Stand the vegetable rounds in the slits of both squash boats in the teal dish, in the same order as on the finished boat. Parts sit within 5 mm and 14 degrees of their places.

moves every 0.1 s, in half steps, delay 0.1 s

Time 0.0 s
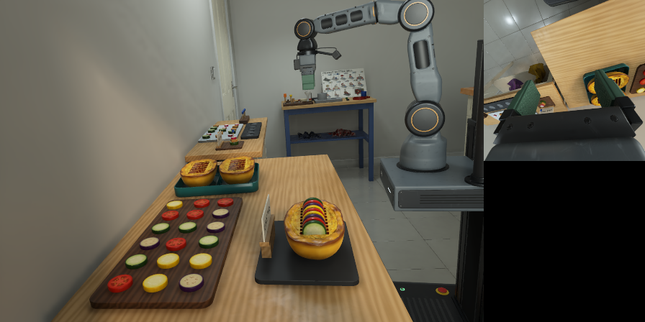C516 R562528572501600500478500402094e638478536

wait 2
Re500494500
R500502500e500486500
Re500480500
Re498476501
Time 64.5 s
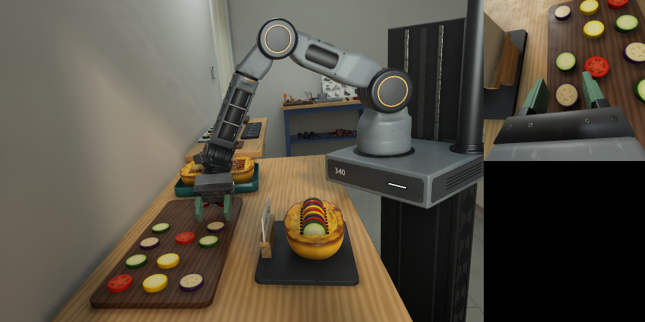C516 R477586442494555416400500507058e526488483

hold
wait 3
R502512499
R502524499500500500497
R502526499
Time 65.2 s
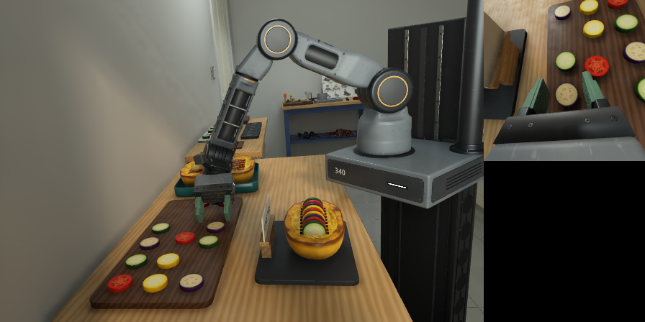C516 R477587442494555416400500507058e525489483

R500518500
R500510500
R500504500500500500497
hold
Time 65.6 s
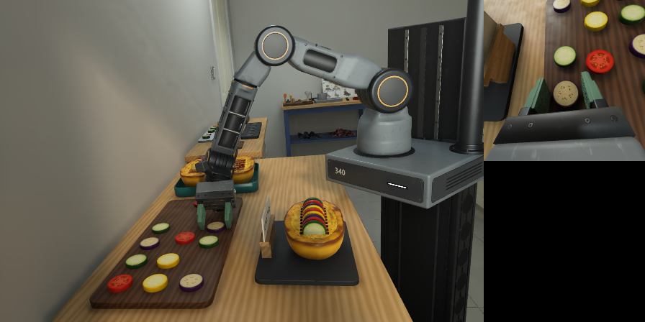C516 R477591442494554416400500507055e524492483

R500502500499500498497
hold
R500502500502500499497
hold
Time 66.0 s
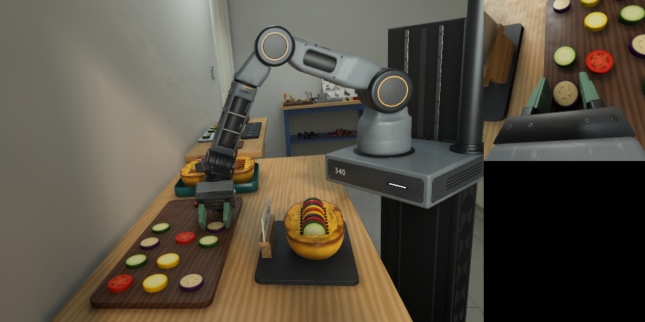C516 R477591442494554416400500507049e524492483

R502502499499500498497
hold
hold
R501490502510500499500
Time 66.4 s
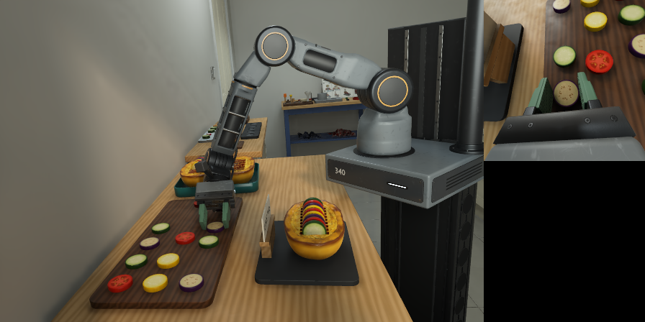C516 R477591442494554416400500507044e524492483

R499474504523500499500
R494452521533500497497
R489438544539500497500
R483438573543500496500
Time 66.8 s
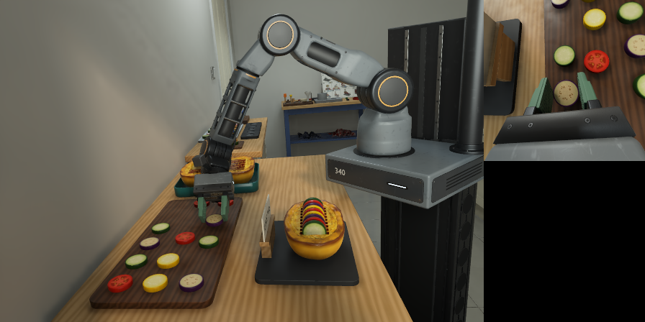C516 R477588443495563423400500507044e528484482

R479446594546500497500
R475458608546500497500
R474468616546500497500
R471478620547500497500
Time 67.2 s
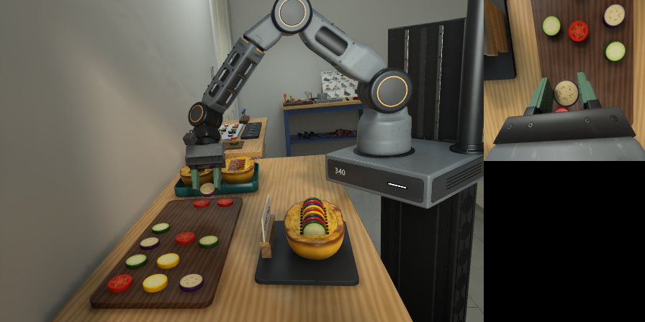C516 R473574463497587451400500507043e536473485

R471486622547500497500
R474492623545500495500
R476498622545500495500
R474504623547500497500
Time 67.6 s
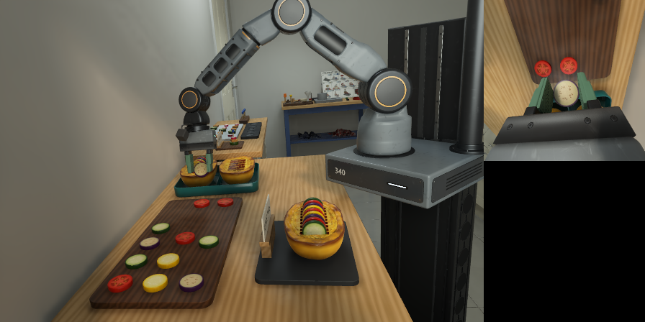C516 R467571489499599483400500506043e536473490

R474508623547500497500
R476512616546502497500
R478516604546502497500
R483520586541500497500
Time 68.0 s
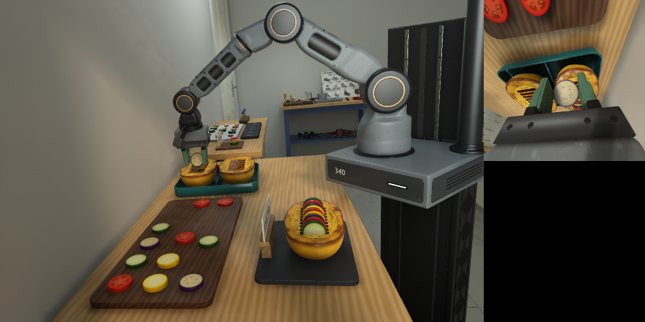C516 R461572516501599517400500507043e532479494

R488522565535500497500
R493522542523500499500
R496520520510500499500
R501512508
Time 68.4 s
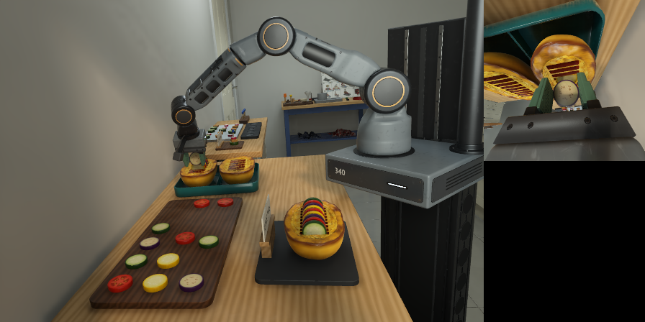C516 R458575530503592540400500507043e528486496

hold
hold
R500500500
hold
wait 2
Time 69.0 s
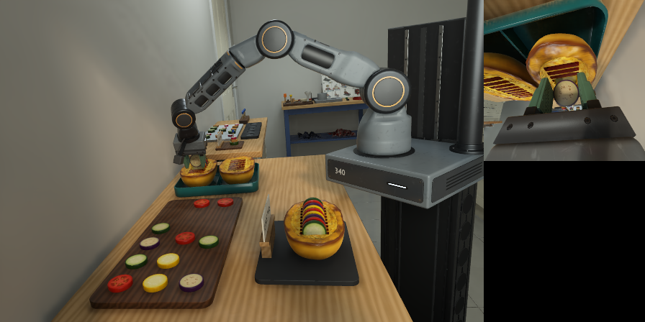C516 R458577531503591542400500507043e527488496

R499498504494500500500
R498498507490500501500
R500506506492500501500
R501514502
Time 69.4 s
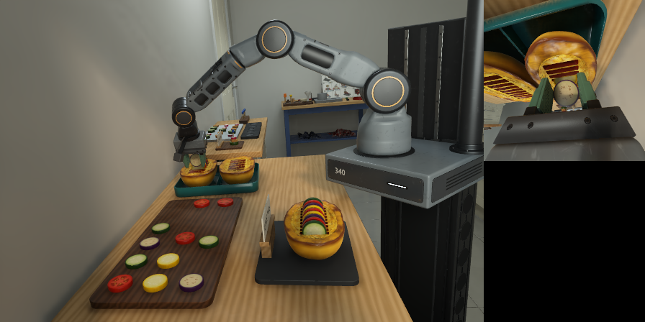C516 R458577532503593538400500507043e527487498

R500516500
R500516500498500501500
R499512498485500501500
R501508497473500503500
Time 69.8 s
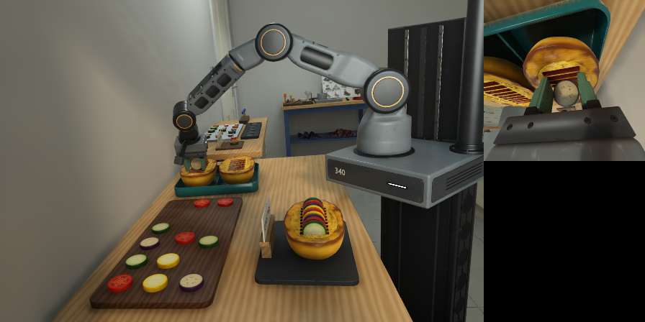C516 R458581532503594535400500507043e526489498

R501506497469500502500
R499504496467500503500
R498506494467500503500
R500508494469500502508
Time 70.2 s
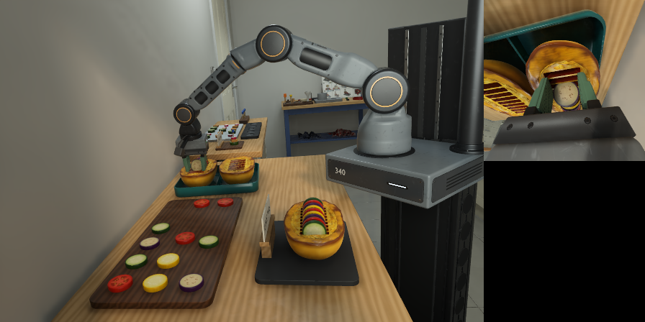C516 R458582532501599512400500508044e527490503

R501508496479498501500
hold
R499508498
hold
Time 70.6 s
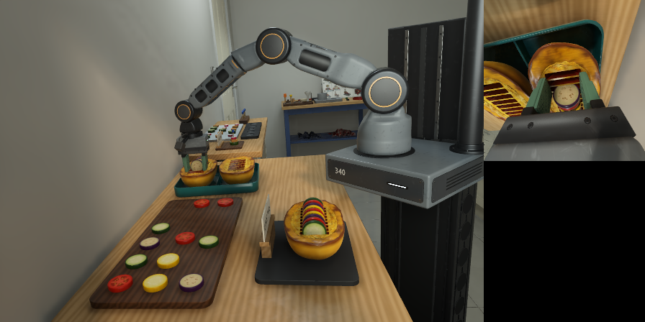C516 R458583531500600500400500507052e528491507

hold
hold
hold
hold
